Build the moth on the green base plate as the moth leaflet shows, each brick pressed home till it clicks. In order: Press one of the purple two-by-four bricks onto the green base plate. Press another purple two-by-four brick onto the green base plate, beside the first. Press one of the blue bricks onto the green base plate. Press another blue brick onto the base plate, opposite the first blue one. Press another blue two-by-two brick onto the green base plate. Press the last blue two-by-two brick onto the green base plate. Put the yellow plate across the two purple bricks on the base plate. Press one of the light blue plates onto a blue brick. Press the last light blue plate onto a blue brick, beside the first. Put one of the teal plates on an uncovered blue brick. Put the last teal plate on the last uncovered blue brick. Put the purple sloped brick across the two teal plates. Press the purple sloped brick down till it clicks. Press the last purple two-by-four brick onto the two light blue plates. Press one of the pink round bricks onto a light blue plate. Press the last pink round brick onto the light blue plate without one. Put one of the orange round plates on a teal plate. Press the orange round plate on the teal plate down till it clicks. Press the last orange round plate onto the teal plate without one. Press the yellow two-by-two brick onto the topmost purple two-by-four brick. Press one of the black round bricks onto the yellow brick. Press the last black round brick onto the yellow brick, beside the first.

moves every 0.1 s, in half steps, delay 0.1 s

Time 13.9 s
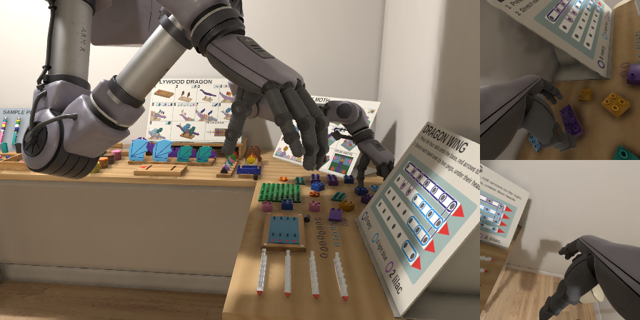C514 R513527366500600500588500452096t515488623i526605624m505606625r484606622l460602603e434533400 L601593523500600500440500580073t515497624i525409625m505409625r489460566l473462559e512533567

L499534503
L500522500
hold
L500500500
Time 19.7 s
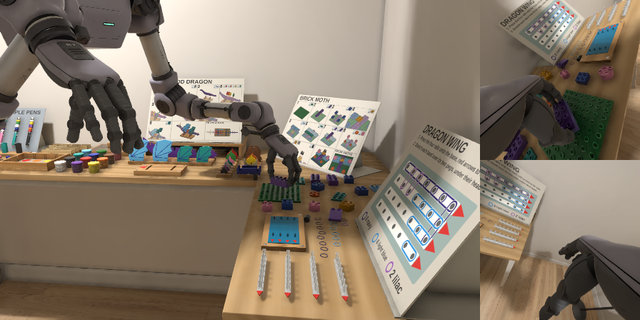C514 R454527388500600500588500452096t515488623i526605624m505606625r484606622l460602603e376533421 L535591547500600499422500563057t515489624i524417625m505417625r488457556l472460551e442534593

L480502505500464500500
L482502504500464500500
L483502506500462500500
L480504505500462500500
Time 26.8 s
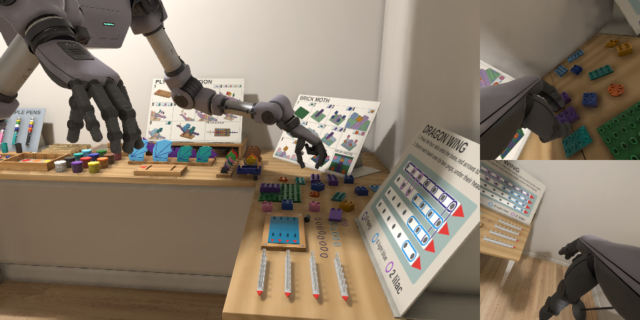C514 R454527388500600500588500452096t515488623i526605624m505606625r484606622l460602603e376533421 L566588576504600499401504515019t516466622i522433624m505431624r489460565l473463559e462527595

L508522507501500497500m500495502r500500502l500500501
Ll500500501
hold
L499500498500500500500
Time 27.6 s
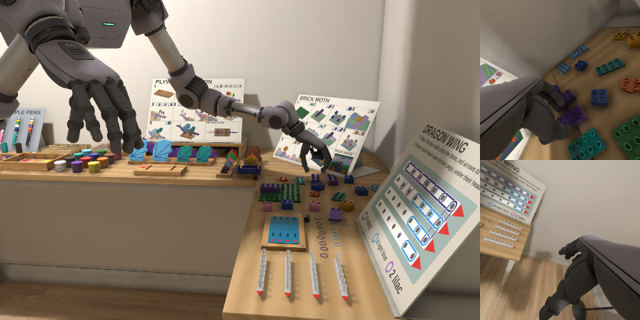C514 R454527388500600500588500452096t515488623i526605624m505606625r484606622l460602603e376533421 L568594578505600499401505515038t515480624i523426625m505427626r489460566l473463560e463528591

L498534501
L500522500
hold
hold
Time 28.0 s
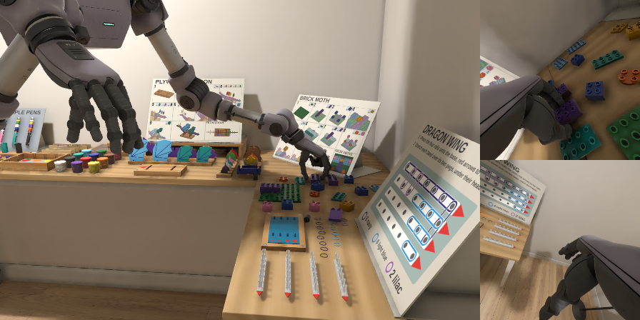C514 R454527388500600500588500452096t515488623i526605624m505606625r484606622l460602603e376533421 L568599578505600499401505515038t515480624i523426625m505427626r489460566l473463560e464529589

hold
Lt500498500i500503500m500504499
Lt500496500i500504500m500505499
Li500504500m500505500
Lt500497500i500504500m500504500
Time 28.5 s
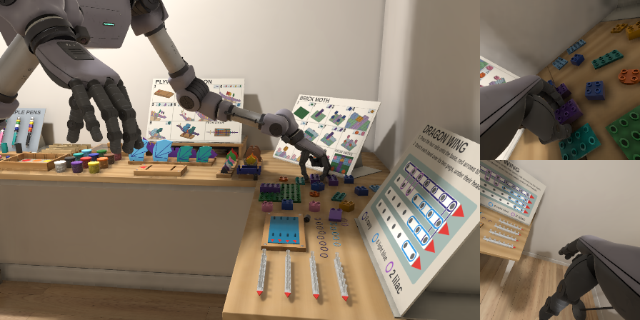C514 R454527388500600500588500452096t515488623i526605624m505606625r484606622l460602603e376533421 L568599578505600499401505515032t515477624i523429625m505431625r489460566l473463560e464529589

Lt500497500i500504500m500504500
Lt500502500i500504500m500499500
Lt500494499i500502499m500503499
Lt502479494i499509497m500510496r500500498l500500498
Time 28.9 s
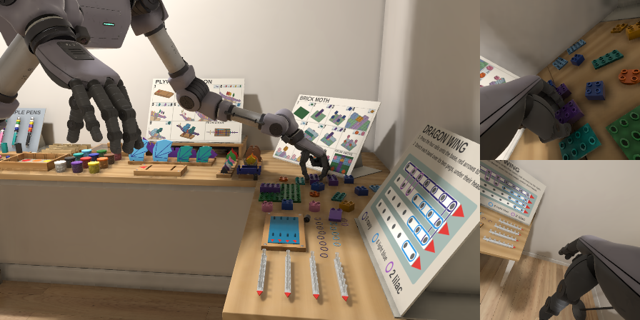C514 R454527388500600500588500452096t515488623i526605624m505606625r484606622l460602603e376533421 L568599578505600499401505515030t515477624i522433625m505432625r489460566l473463560e464529589

Lt504464487i499516495m500517493r500500497
Lt504462484i499519494m500518492l500500497
Lm500519492r500500497
Lt504463484i498520493r500500497l500500498
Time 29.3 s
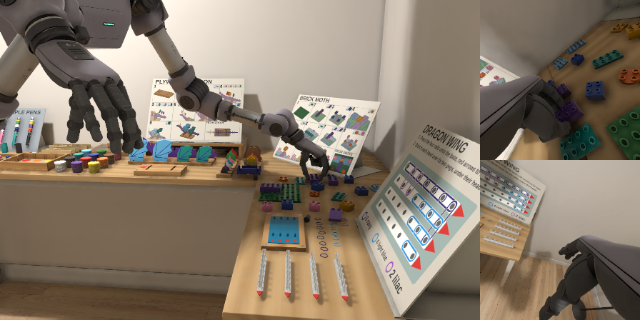C514 R454527388500600500588500452096t515488623i526605624m505606625r484606622l460602603e376533421 L568599578505600499401505515025t515473624i522433625m505433625r489460563l473463557e464529589

Ll500500498
Lr500500497l500500498
hold
L500490500500502500500r500499497l500499498
L500474500500504500500
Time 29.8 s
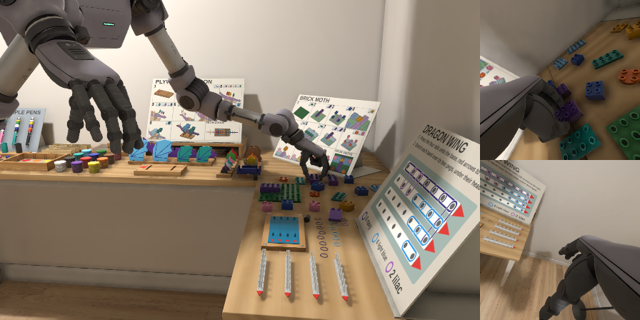C514 R454527388500600500588500452096t515488623i526605624m505606625r484606622l460602603e376533421 L567599578505600499401505515025t514473624i522433625m505433625r489460559l473463554e463529589

L498466496500512500500
L493468490500524500500t506463484r500499498l500499498
L488476483500534500500
L483482477498538501500
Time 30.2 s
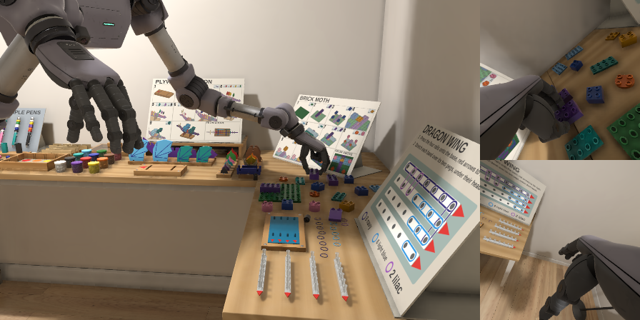C514 R454527388500600500588500452096t515488623i526605624m505606625r484606622l460602603e376533421 L567593576505600499404505527025t515473624i522433625m505433625r488459557l473461552e462527595

L480486474498538501500
L478490470498540501500r500499500l500499499
L478494470500540500500
L478494470500540500500
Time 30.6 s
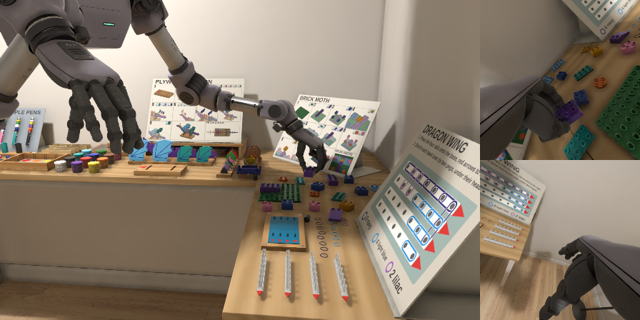C514 R454527388500600500588500452096t515488623i526605624m505606625r484606622l460602603e376533421 L562590571504600498415505552025t515474624i522433625m505434625r488458556l472460551e462524599

L478496470500540500500
L479498472498540501500
L480498470498540501500
L480498470499540503500
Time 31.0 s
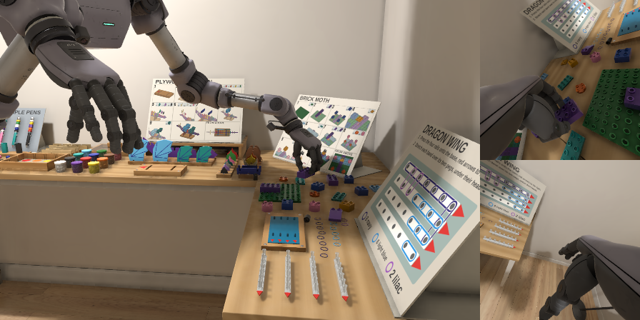C514 R454527388500600500588500452096t515488623i526605624m505606625r484606622l460602603e376533421 L558589565504600496433505574025t515474624i522433625m505434625r488457556l472460551e464523600

L477500469501540502500
L478500470500538500500
L478502470500538500500
L479502472499540503500
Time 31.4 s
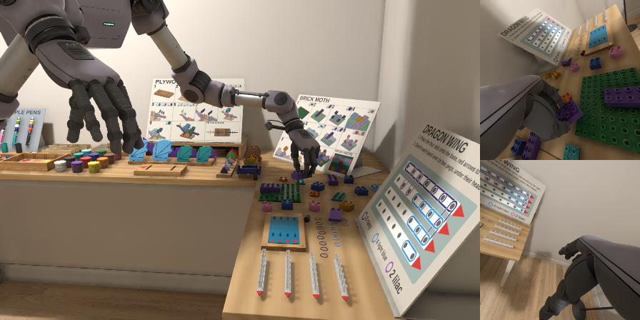C514 R454527388500600500588500452096t515488623i526605624m505606625r484606622l460602603e376533421 L553589558503600496456505590025t515474624i522433625m505434625r488457556l472460551e467523597

L480500470499540503500
L478502470500540500500
L478504470500538500500
L479506472501538502500
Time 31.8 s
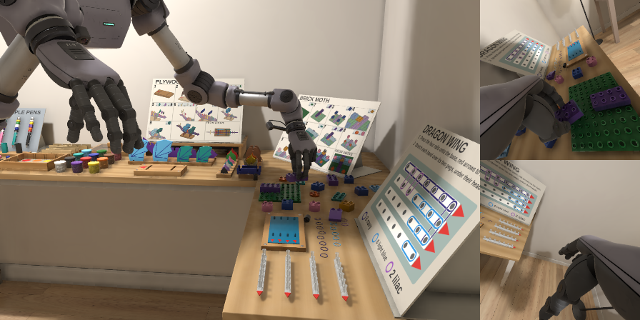C514 R454527388500600500588500452096t515488623i526605624m505606625r484606622l460602603e376533421 L548590552502600495484505599025t515474624i522433625m505434625r488457556l472460551e470524592

L481508471501538502500
L482512475500536500500
L487518482500528500500
L494526492501520502500
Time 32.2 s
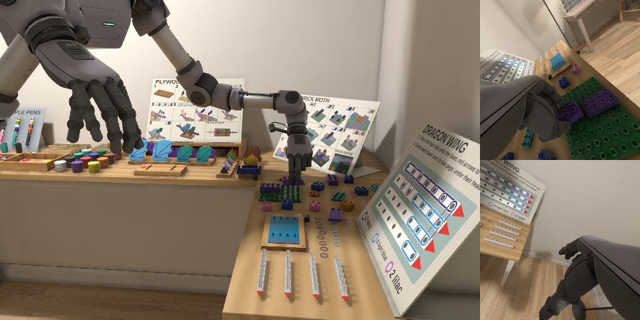C514 R454527388500600500588500452096t515488623i526605624m505606625r484606622l460602603e376533421 L545591547500600495507505600025t515474624i522433625m505434625r488457556l472460551e473525586

L498524496501510502500
hold
hold
hold
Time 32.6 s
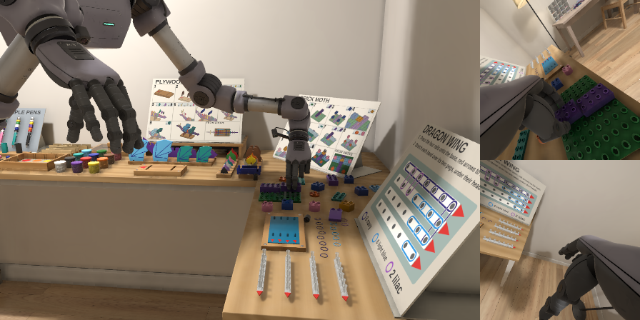C514 R454527388500600500588500452096t515488623i526605624m505606625r484606622l460602603e376533421 L544596546499600495516505599025t515474624i522433625m505434625r488457556l472460551e475525581

hold
L501502502
L501502506502502499500
L500502504
L499502503
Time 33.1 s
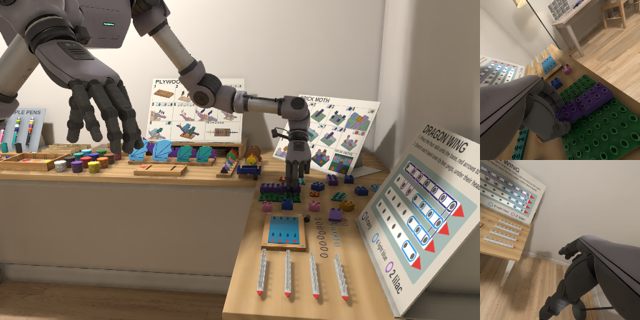C514 R454527388500600500588500452096t515488623i526605624m505606625r484606622l460602603e376533421 L544596547499600496517504598025t515474624i522433625m505434625r488457556l472460551e476525581

L498504501
L500506500
hold
hold
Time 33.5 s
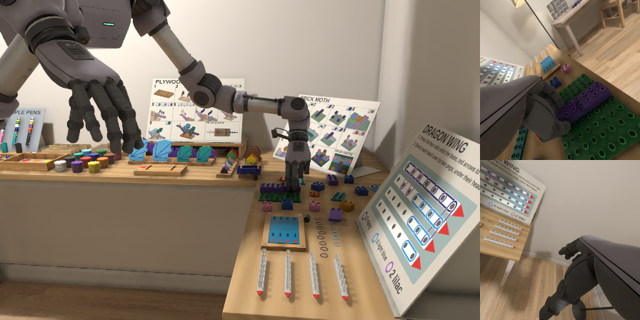C514 R454527388500600500588500452096t515488623i526605624m505606625r484606622l460602603e376533421 L544596547500600496517504598025t515474624i522433625m505434625r488457556l472460551e476525581

hold
L499504498
L499504498500502500500
hold
L498504496
hold
